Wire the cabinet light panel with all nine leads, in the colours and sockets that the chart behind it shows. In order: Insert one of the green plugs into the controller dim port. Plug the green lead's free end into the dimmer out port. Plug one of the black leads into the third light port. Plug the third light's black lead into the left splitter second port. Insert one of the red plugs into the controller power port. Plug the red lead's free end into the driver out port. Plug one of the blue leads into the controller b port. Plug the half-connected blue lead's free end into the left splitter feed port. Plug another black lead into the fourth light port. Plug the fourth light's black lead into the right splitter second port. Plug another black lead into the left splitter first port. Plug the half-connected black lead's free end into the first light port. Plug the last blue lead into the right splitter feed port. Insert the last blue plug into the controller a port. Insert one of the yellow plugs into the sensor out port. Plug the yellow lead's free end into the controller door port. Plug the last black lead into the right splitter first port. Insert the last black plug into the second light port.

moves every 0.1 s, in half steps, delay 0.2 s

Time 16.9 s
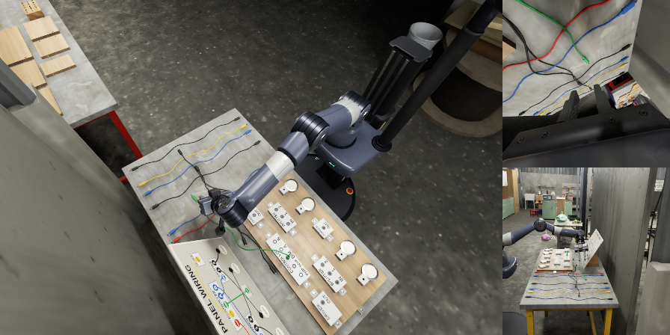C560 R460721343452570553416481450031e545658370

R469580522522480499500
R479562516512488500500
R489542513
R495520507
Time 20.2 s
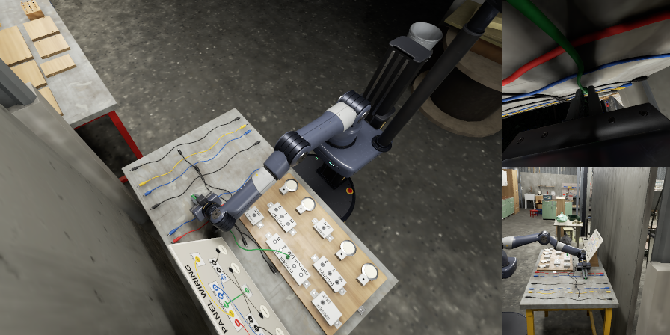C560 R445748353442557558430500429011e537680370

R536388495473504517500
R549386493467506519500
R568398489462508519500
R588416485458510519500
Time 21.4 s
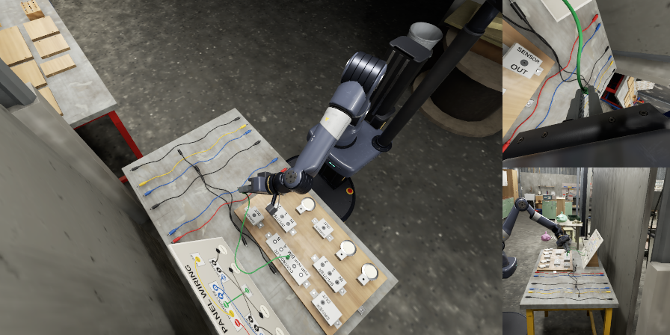C560 R498708342429569515429431482011e576618388

R626502475443524489500
R624500476445524485500
R626500475448526481500
R628502474451526479500
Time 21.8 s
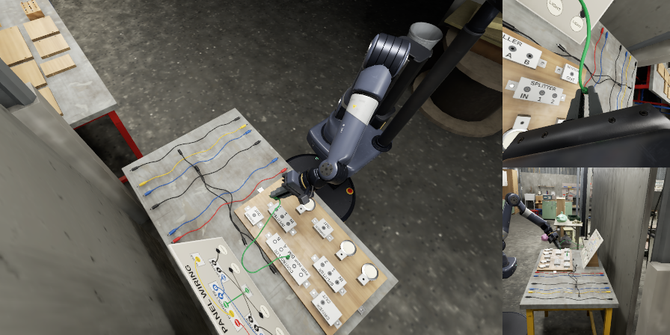C560 R526709336434575495427437525011e590610397

R625504473455526477500
R625506473458524475500
R623512474465524474500
R620524473469524474500
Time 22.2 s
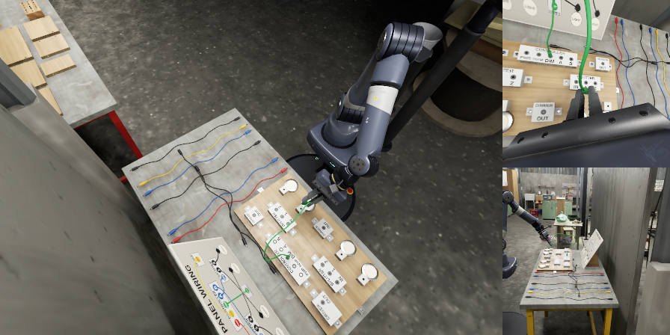C560 R550709331441579481427459555011e599606405

R596556475473522476500
R561584477477518479500
R523594476483514482500
R492584477490508487500
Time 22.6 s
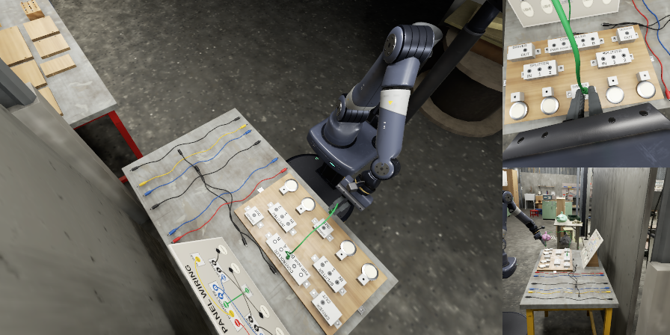C560 R576717326452583470435490575011e604606403

R481560483494504494500
R485536490
R490518494
R494508497
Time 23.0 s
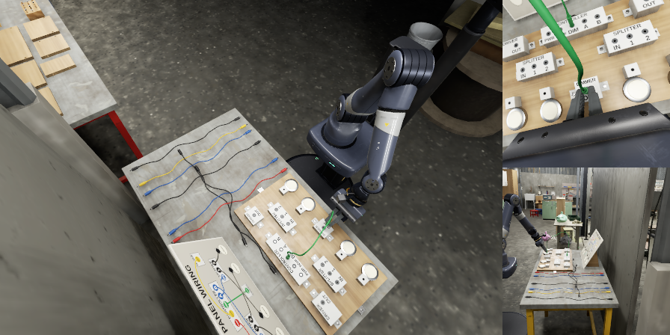C560 R576732321457584467439500579011e603612388

hold
R498500501
hold
hold
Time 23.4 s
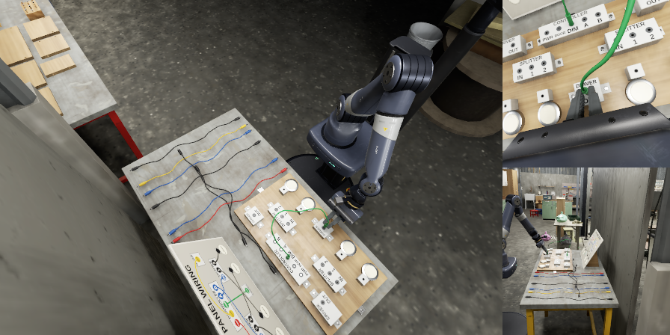C560 R575735320457584467439500579011e602614385

hold
hold
hold
R498500504
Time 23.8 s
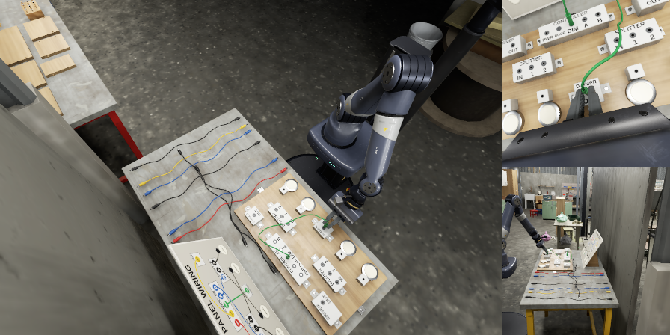C560 R575735320457584467439500579011e602614385

hold
hold
hold
hold
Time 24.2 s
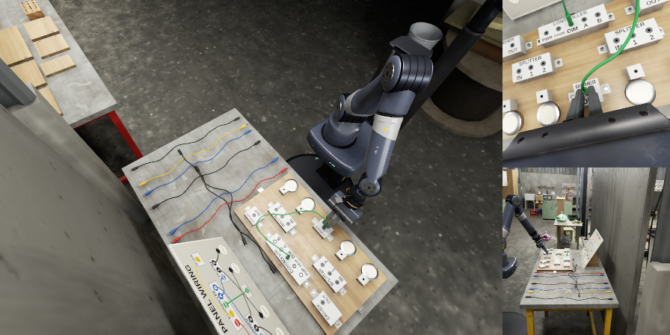C560 R574735320457584467439500579011e602614385

hold
hold
hold
R500498500
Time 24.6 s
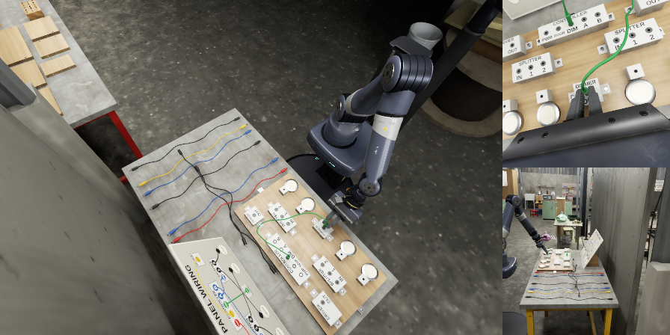C560 R574735320457584467439500579011e602614385

R502498499
R502502499
R501506502
R499508503
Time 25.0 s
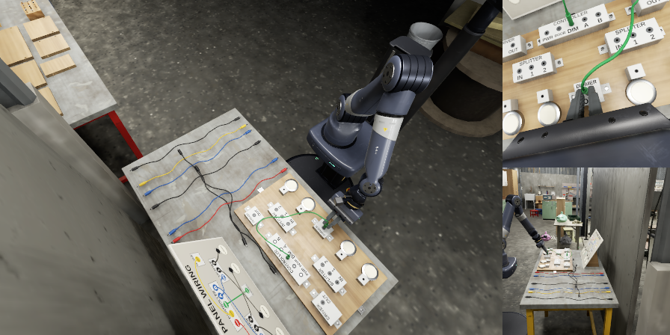C560 R575735320457584467439500579011e602614385

R499508503
R498512501
R498518501
R498522501
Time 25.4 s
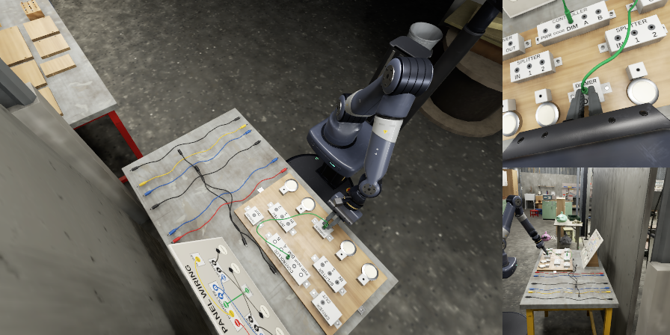C560 R575737320457584467439500579011e602615383

R497522499
R497522499
R495524498
hold
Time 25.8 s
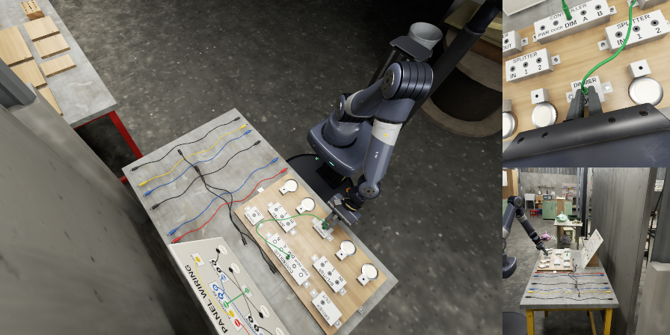C560 R575740320456583466439500579011e602617380

hold
R498508501
R501496502
R501494502
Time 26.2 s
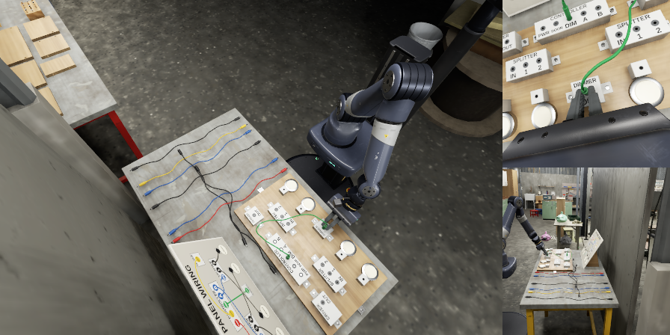C560 R575740320456583466439500579011e602617380

hold
hold
R501494502500500500511
hold
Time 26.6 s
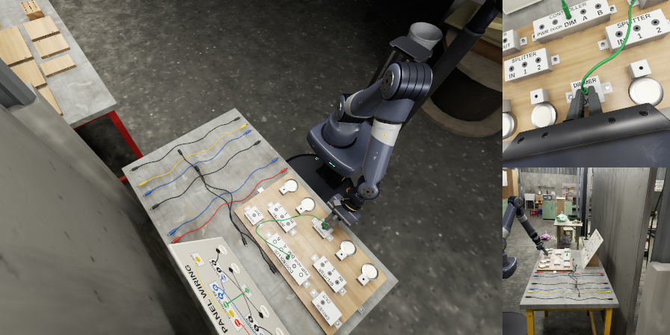C560 R574740320457584467439500579011e602617381

hold
hold
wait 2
R505480509
R513456515
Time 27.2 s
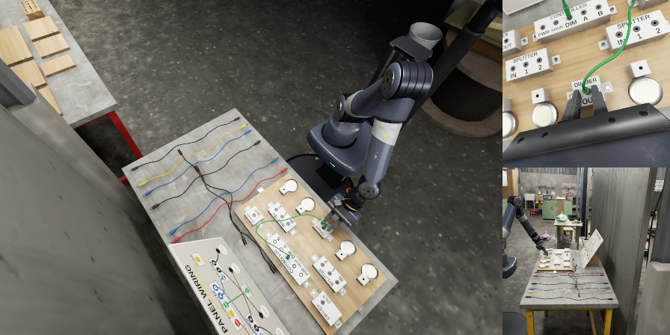C560 R575740320457584467439499579022e602616381

R514432520503496498500
R503420526511492499500
R469424534517490497500
R432442543520488495509
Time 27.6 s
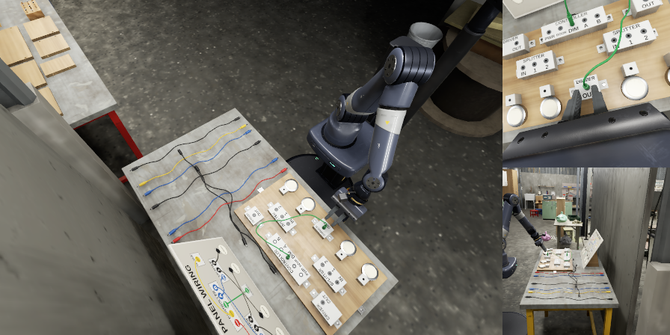C560 R577729323458585468437498578022e603612389

R405464551523484496500
R392480561526480497500
R387492564529478498500
R386498562530478497500
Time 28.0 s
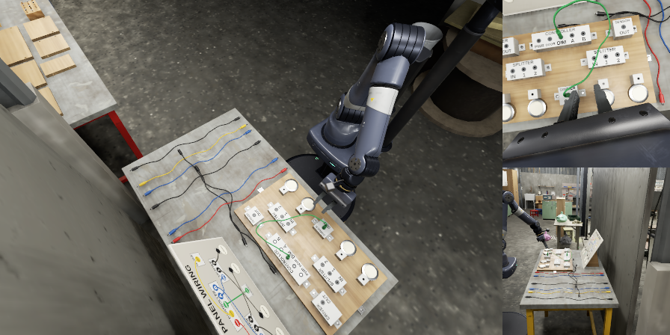C560 R565718331462589476431490572031e600606404

R384500563535476496500
R386500562536474495500
R384500563536474495500
R386500562537474497500
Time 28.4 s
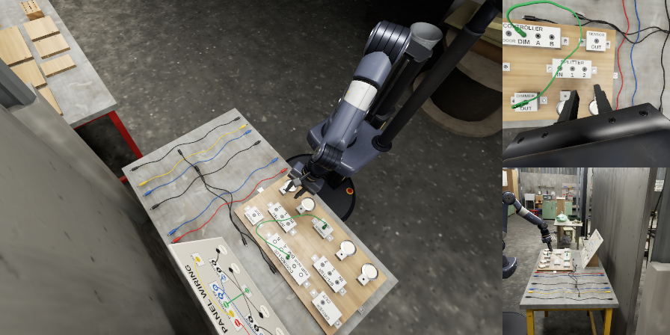C560 R537717346469595493418477553031e591607406

R389500563539472496500
R384500563541472495500
R382500564539472496500
R386500562539472496500
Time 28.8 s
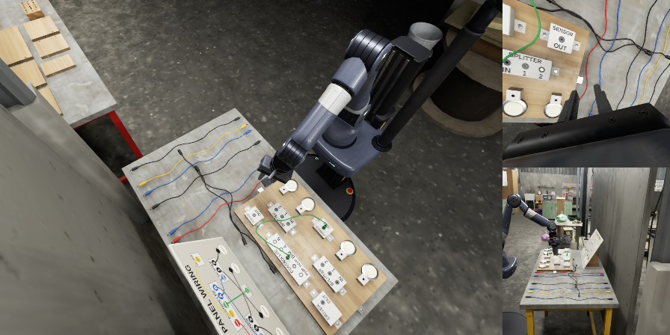C560 R516717357472596510410471532031e579611402

R386500562541470495500
R386500562540472498500
R384500563540472498500
R388500561539472496500
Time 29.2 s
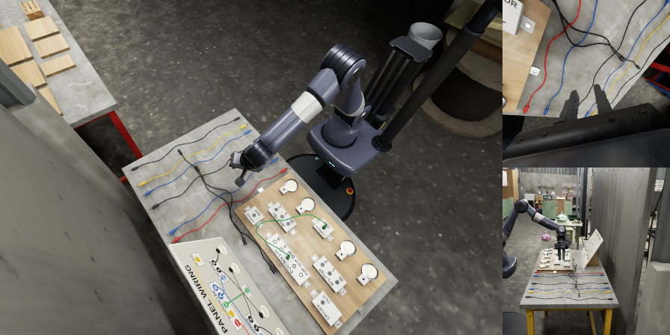C560 R488717372472590534404471500031e564619397

R388500561537474497500
R384500563537474497500
R385502561535474496500
R383506561533474497500
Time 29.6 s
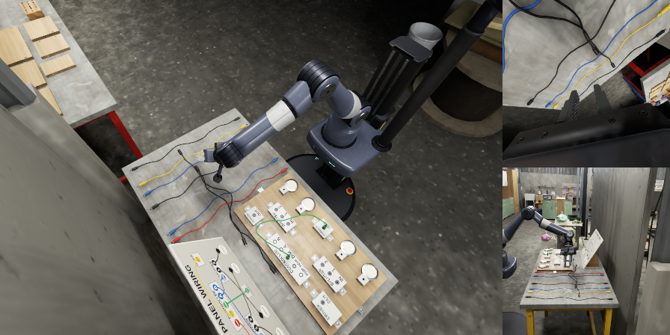C560 R466717384468581549406476477031e549630395

R388514559531478498500
R394528556530478499500
R412556547527480499500
R431580537522482499500
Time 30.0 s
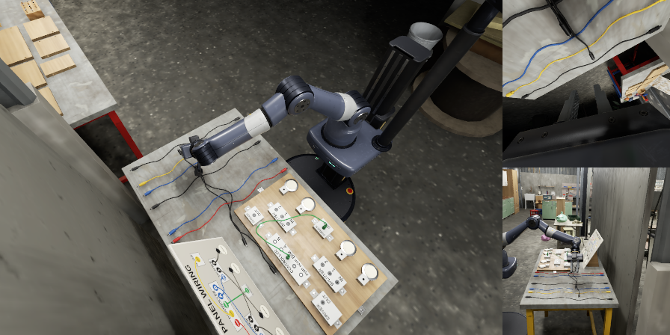C560 R439720399460568562412490454031e535645396

R453588527518486499500
R471584521514490501500
R483562514508494502500
R490542510503496501500
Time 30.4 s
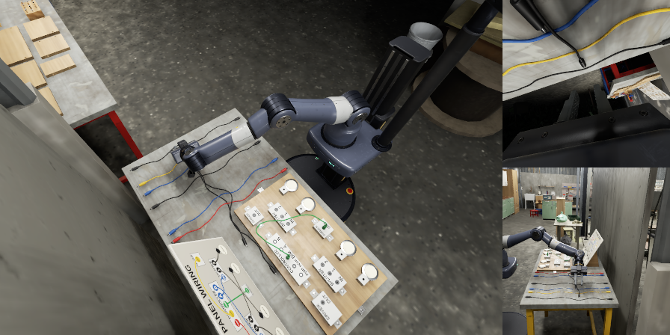C560 R425737407455559567417499444031e525665397

R495522507
hold
hold
R500500500
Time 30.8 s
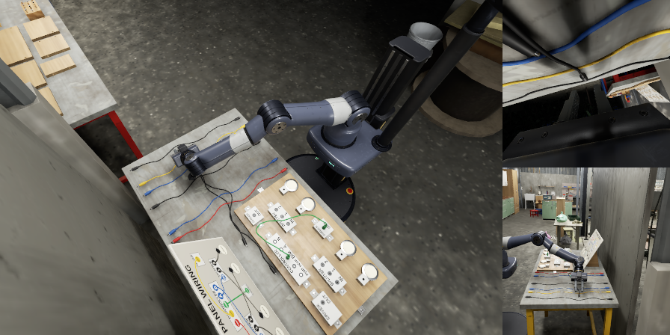C560 R423745409453557567418500442031e522673398

hold
hold
R503498501
hold
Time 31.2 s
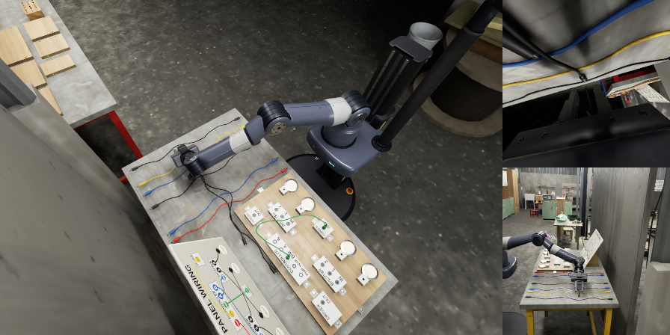C560 R423745409453557567418500442031e522674398

R501500502501500502492
R498510505
R493522508
R495524507
R499522503
R503514501
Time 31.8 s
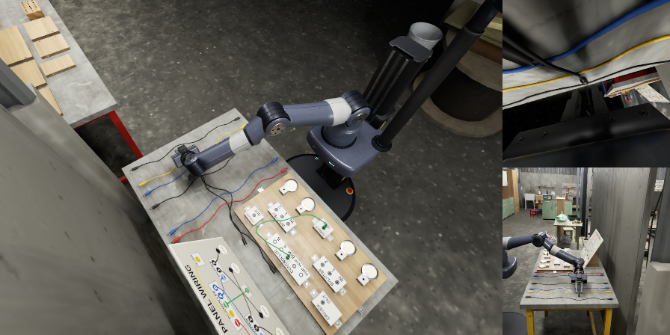C560 R423747410452557567418500442023e521676398

R501510502
R501504502
hold
R503500501500500500477
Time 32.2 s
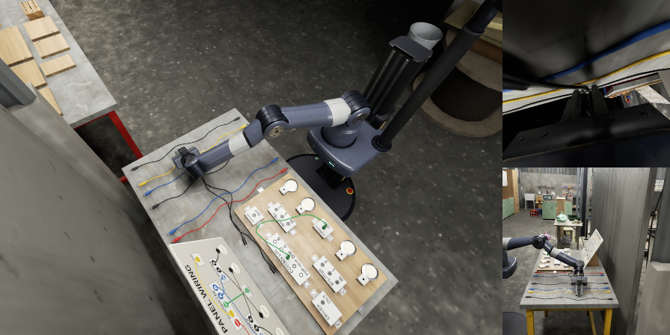C560 R422751410452557567418500442023e521679398

hold
hold
hold
R500500500
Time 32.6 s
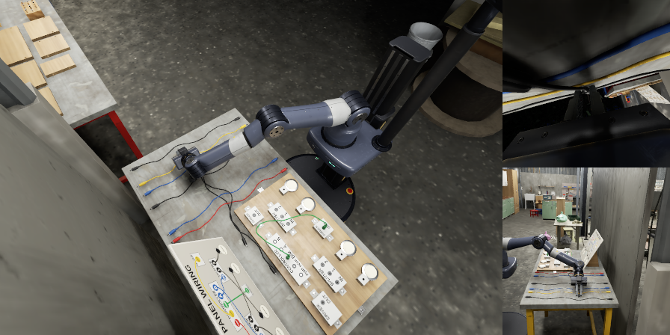C560 R422751410452557567418500442012e521679398

hold
hold
hold
R509478500501500502500
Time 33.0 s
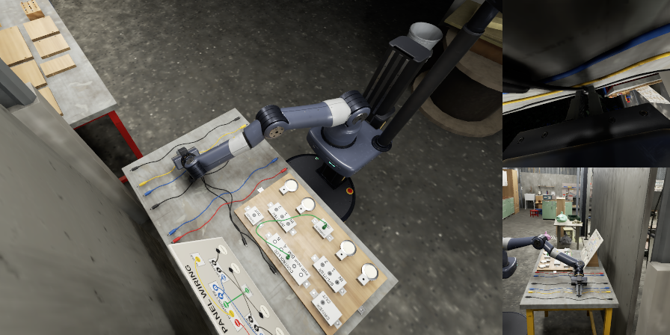C560 R422751410452557567418500442011e521679398

R517454497504502502500
R530432497504504502500
R542426497504504502500
R552426494504502502500
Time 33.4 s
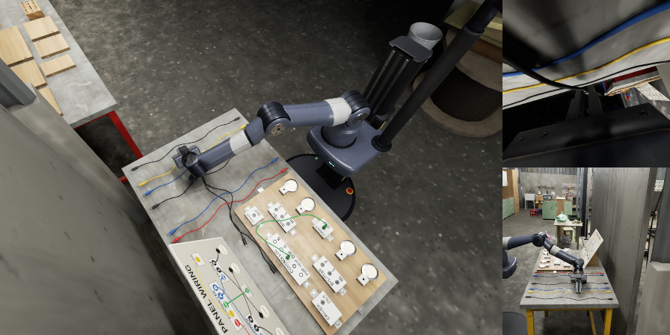C560 R424745410452555569418500443011e522675397

R560430492505502502500
R562434492505504502500
R565434493504504502500
R567436492505504504500
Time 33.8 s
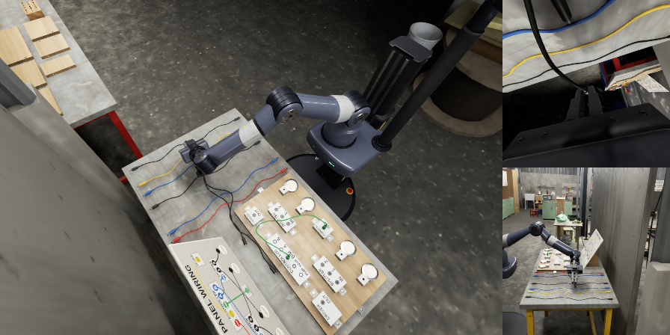C560 R436730408452552571417500444011e529657396

R567434492506504503500
R564434491506502503500
R564432491507502505500
R561432491507502505500
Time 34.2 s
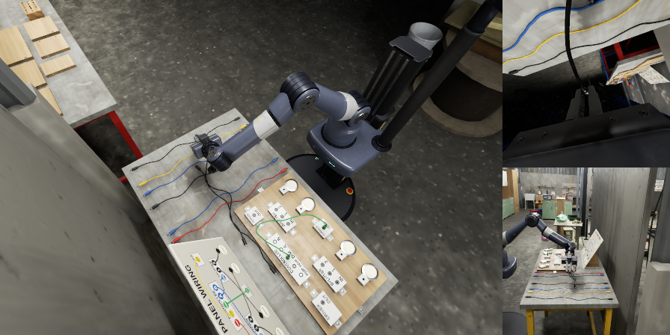C560 R448718406452548574416500446011e538642395

R560430489510502506500
R561430491510502506500
R560432489510500506500
R557436491509500504500
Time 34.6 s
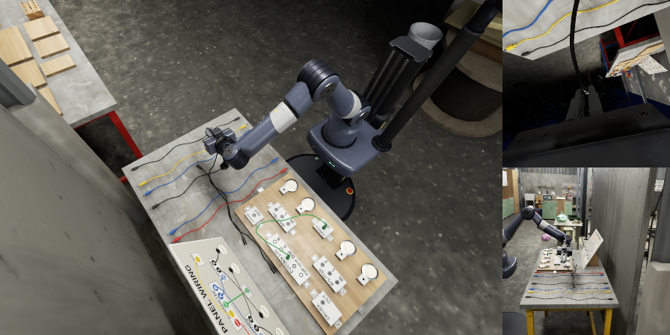C560 R463701403451541577416500446011e549630396

R551442492507502505500
R538454494505502504500
R526468497504500502500
R515482498
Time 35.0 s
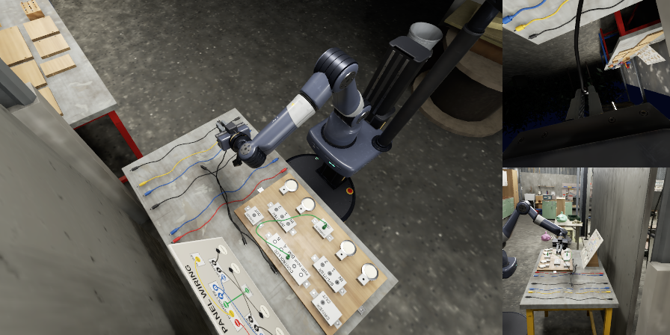C560 R473689401450534579416500446011e560622397

hold
hold
hold
hold
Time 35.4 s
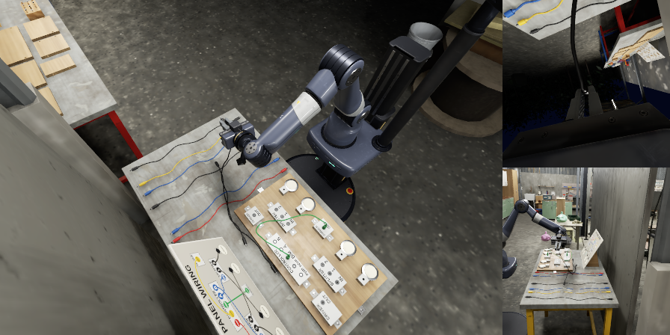C560 R477685400449533580416500446011e563619397

hold
hold
hold
R485516506
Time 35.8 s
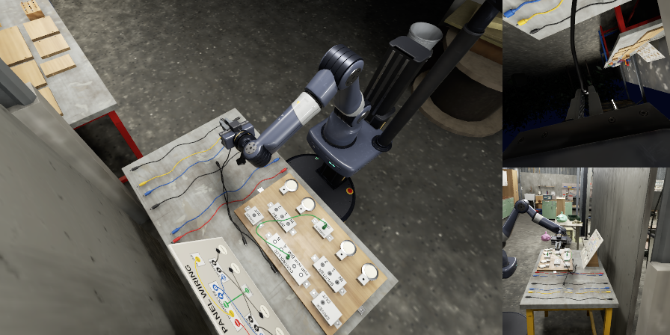C560 R477685400449533580416500446011e563619397

R466536510496500498500
R447556512493498495500
R434568514493498495500
R422580517490498494500
R416588518489496493500
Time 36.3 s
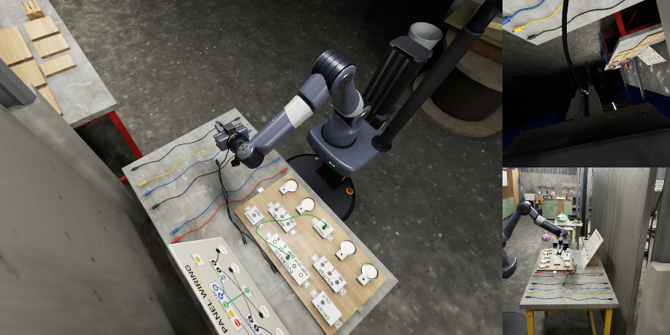C560 R470692402450535579416501446011e557624396

R413590517489496493500
R413592517487496493500
R413590517487496493500
R413592517490496494500
